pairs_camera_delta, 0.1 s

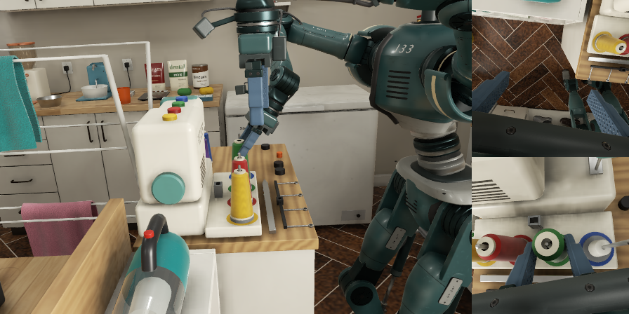R 14 -20 1074, -52 83 19, -17 -32 93, 40. L 40 -80 675, 6 94 33, 14 -33 93, 110. Base. Camera 480, -5 -94 -33

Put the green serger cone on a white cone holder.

R: position x=+2 y=+13 z=+4 grip=-6 | L: position x=+0 y=+1 z=+0 | base forward=+0 left=+0 turn_left=+0.0
